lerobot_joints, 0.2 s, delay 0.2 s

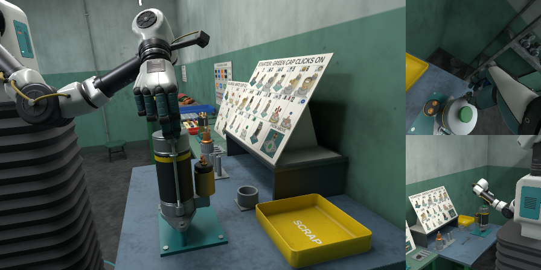R joints 35 22 80 -21 -110 76, 486 -490 253, 3 -2 -100, -9 -100 2, 16, tips 15 32 125, 24 62 126, 6 63 125, -9 40 66, -21 39 59. Torso joints 446. Base. Camera 460 -959 361, 17 95 -25, 98 -20 -7
{"j1.pos": 35.1, "j2.pos": 21.5, "j3.pos": 80.4, "j4.pos": -21.4, "j5.pos": -109.7, "j6.pos": 75.6, "grip.pos": 17, "thumb_x.pos": 15.2, "thumb_y.pos": 31.6, "thumb_z.pos": 124.7, "index_x.pos": 23.8, "index_y.pos": 62.3, "index_z.pos": 125.5, "middle_x.pos": 6.2, "middle_y.pos": 62.7, "middle_z.pos": 125.0, "ring_x.pos": -9.5, "ring_y.pos": 40.2, "ring_z.pos": 66.2, "little_x.pos": -21.5, "little_y.pos": 39.3, "little_z.pos": 59.3, "t1.pos": 445.7, "forward.pos": 0.0, "left.pos": 0.0, "turn_left.pos": 0.0}

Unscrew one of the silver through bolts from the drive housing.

{"j1.pos": 38.6, "j2.pos": 20.1, "j3.pos": 74.1, "j4.pos": -23.9, "j5.pos": -113.0, "j6.pos": 83.3, "grip.pos": 17, "thumb_x.pos": 15.4, "thumb_y.pos": 31.7, "thumb_z.pos": 124.7, "index_x.pos": 23.8, "index_y.pos": 62.3, "index_z.pos": 125.5, "middle_x.pos": 6.2, "middle_y.pos": 62.8, "middle_z.pos": 125.0, "ring_x.pos": -9.6, "ring_y.pos": 39.5, "ring_z.pos": 65.6, "little_x.pos": -21.4, "little_y.pos": 39.3, "little_z.pos": 59.4, "t1.pos": 445.6, "forward.pos": 0.0, "left.pos": 0.1, "turn_left.pos": 0.0}
